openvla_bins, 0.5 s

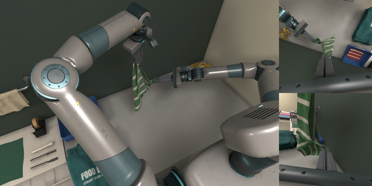R 102 -80 1078, -92 11 38, 12 -84 53, 2. L -4 -155 803, 2 39 92, -63 72 -29, 2. Base. Camera 1119, -4 -61 -79

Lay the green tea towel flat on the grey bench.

137 132 108 137 157 110 0 108 155 124 127 154 189 0 128 128 128
